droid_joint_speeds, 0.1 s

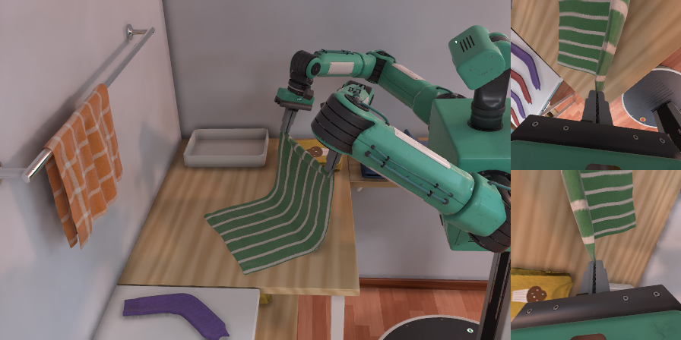R joints 95 67 -75 116 93 -87 -70, 552 -319 1025, 31 17 -93, 82 45 36, 2. L joints 124 1 -98 110 105 -87 43, 419 -81 1024, 32 18 -93, -81 -45 -37, 2. Torso joints 531. Base. Camera 459 1233 1807, 11 -85 -51, -99 -9 -6

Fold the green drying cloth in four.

[-0.06, 0.02, -0.04, 0.00, 0.09, -0.13, -0.01, 0.99, -0.13, 0.02, 0.04, 0.09, 0.02, 0.16, 0.12, 0.99, 0.000, 0.000, 0.000, 0.00]
